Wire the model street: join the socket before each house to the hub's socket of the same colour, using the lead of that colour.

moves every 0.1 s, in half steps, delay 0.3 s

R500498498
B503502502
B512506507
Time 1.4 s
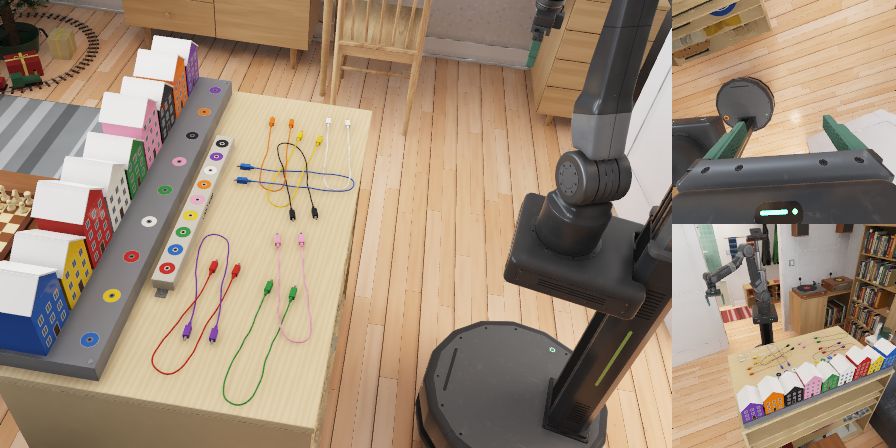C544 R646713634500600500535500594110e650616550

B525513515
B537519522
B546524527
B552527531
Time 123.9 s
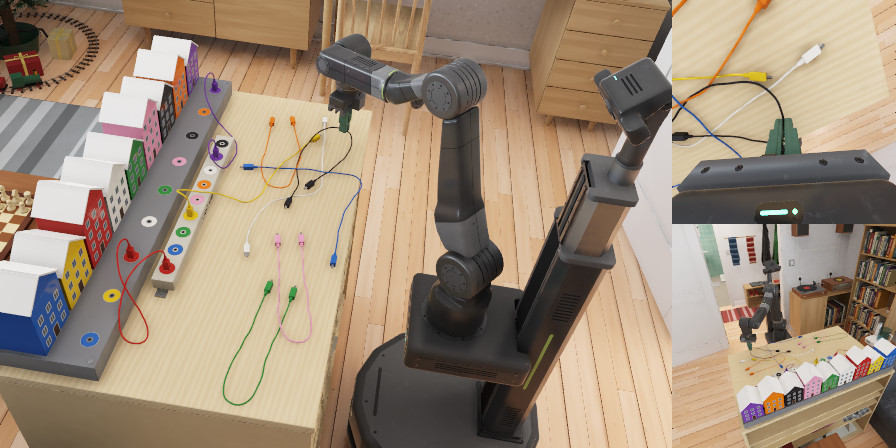C544 R528765610500600501555500583002e575680535

R514538489
R499534506500502500500
R494524512
R494512510500500500538
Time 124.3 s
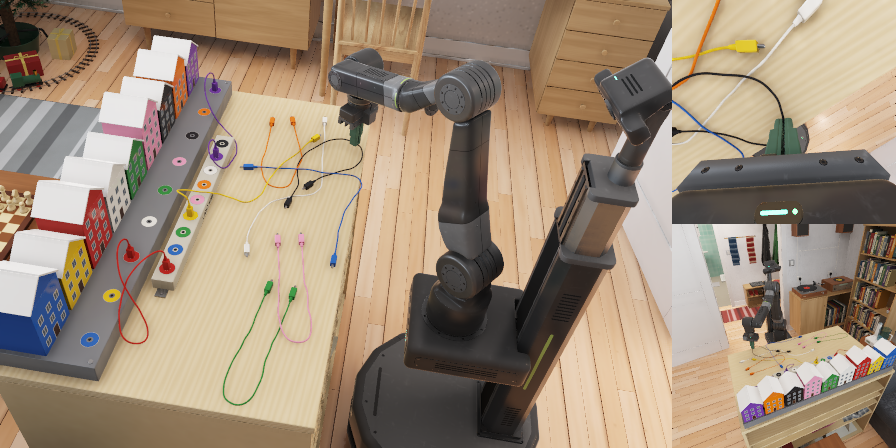C544 R535771603500600501563500578002e581678530

R497504505
R500500502
hold
hold
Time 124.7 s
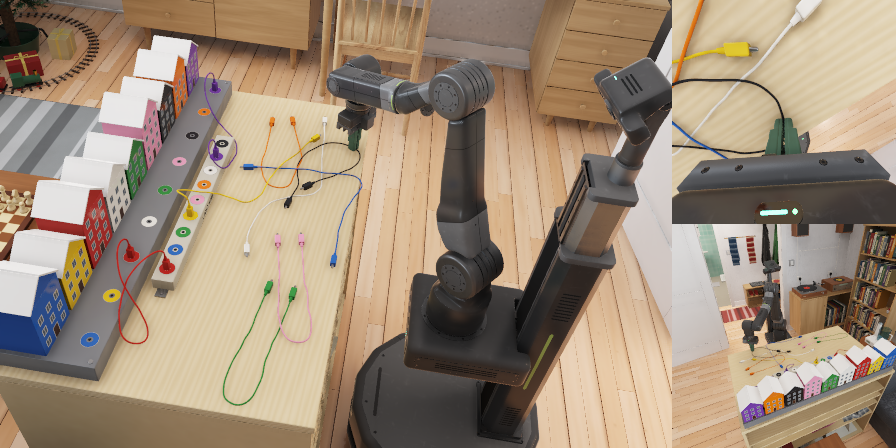C544 R534776605500600500563500578002e578679533

hold
hold
hold
R495498497
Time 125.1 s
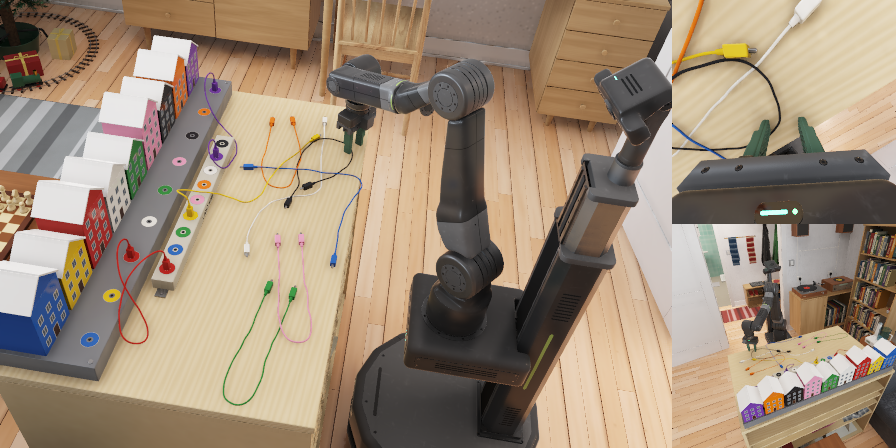C544 R534776605500600500563500578040e578679533

R489496496
R485494495
R487488497
R491472498
R496458499500500500484
R500458498
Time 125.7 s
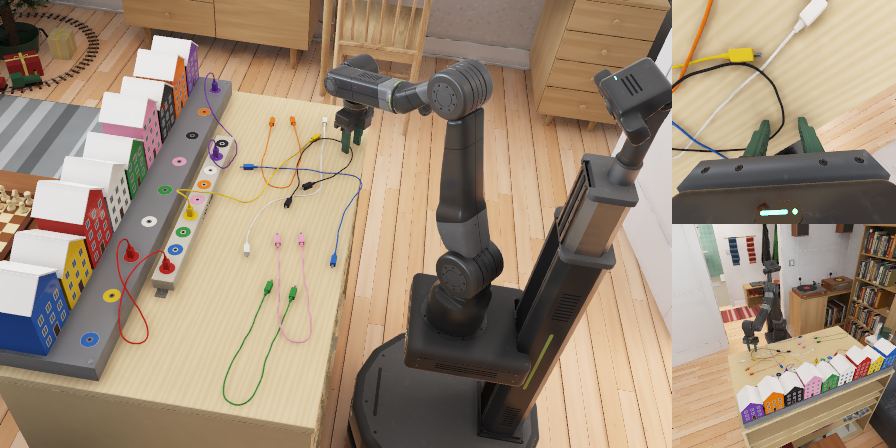C544 R532775605500600500563500578040e577679533

R496466501
R482462510500506500500
R460454524500516500500
R436462542500534500500
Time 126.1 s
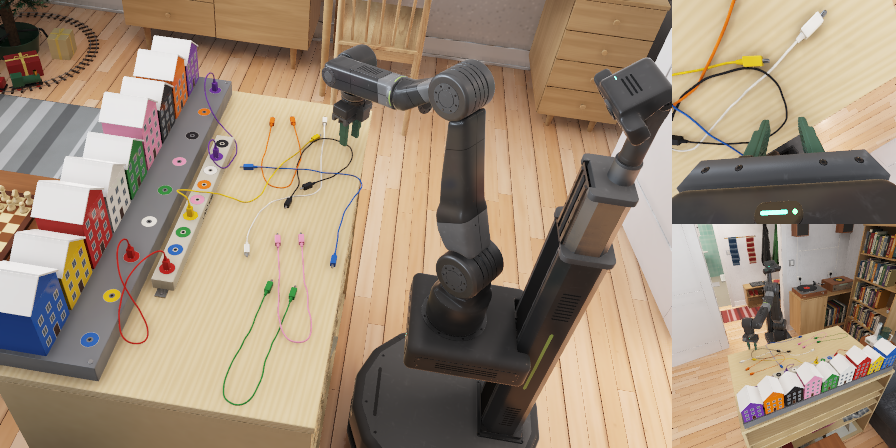C544 R531768605500600500563500578040e578678532

R416478554500552500500
R406492563500562500500
R404498563500562500500
R407504561500556502500
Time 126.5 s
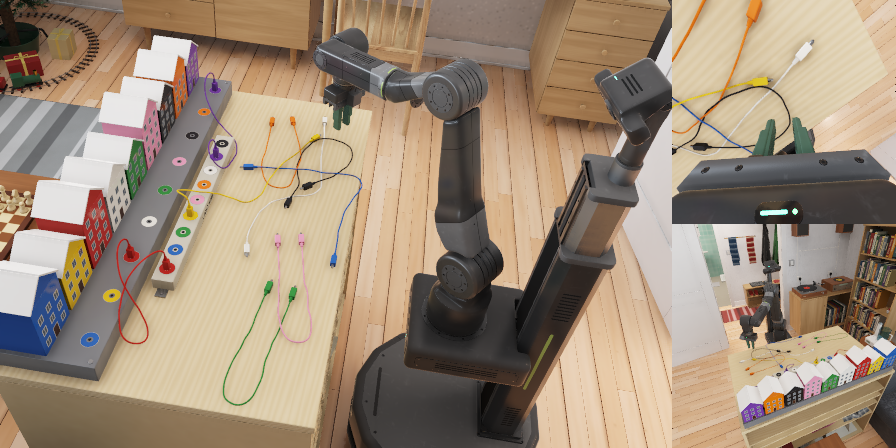C544 R523760610500600500572500569024e574681536

R414508555500548502500
R434518542500530502500
R457528526
R480524513502502501500
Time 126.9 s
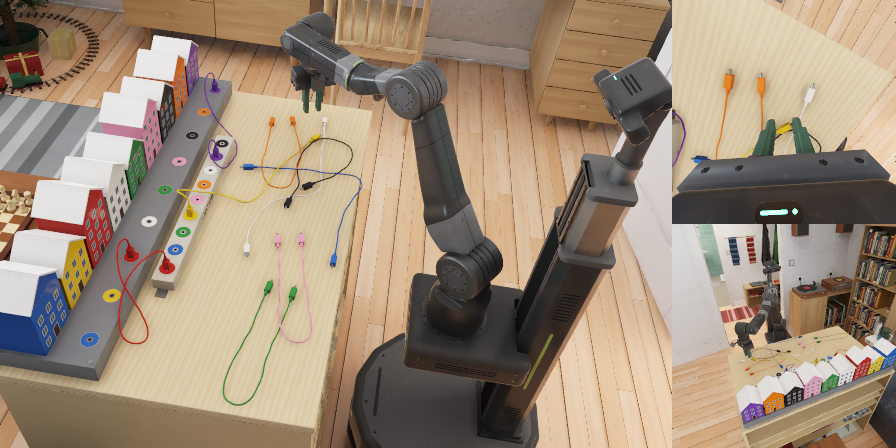C544 R502759624501600500595500532024e557692550

R495514503
R501504498
R501500498500500500500
hold
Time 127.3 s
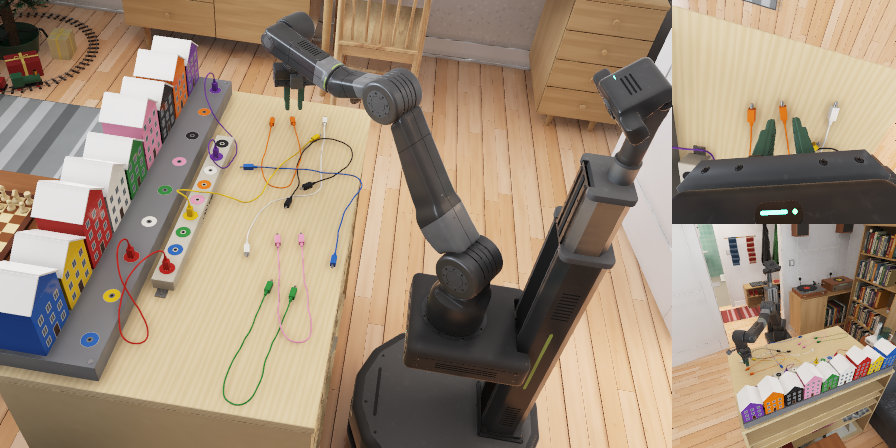C544 R492764631500600500598500518024e548701557

R501498498
hold
hold
R501506498
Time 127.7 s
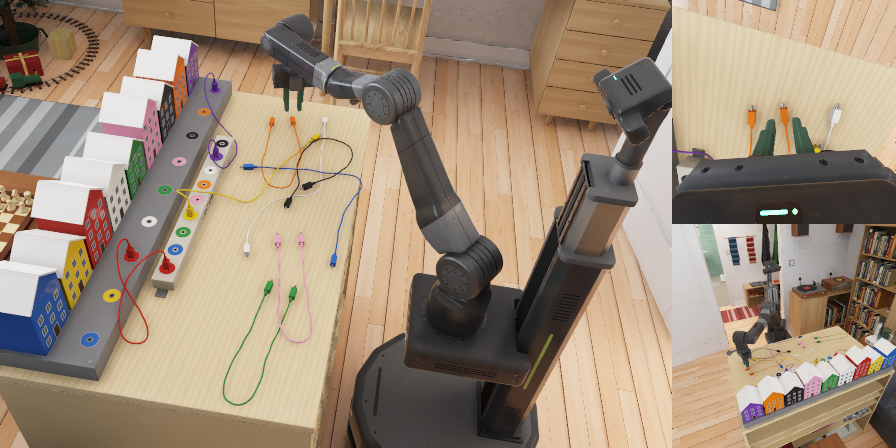C544 R492765631500600500598500518024e548701557

R503516497500498500500
R503532497500496500500
R503540497500496500500
R501536498
R501524498
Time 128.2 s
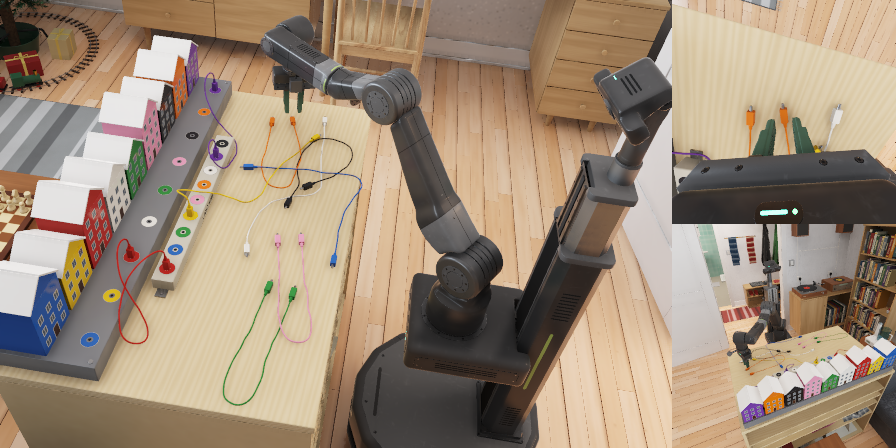C544 R492767631500600500598500519024e548701557

R501512498
hold
hold
R501496498500500502476
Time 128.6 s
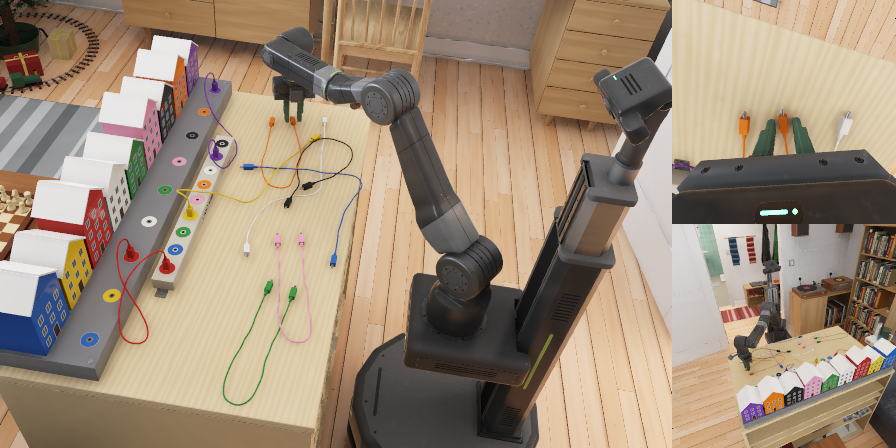C544 R492774631500600500598500520024e547702557

hold
hold
hold
hold
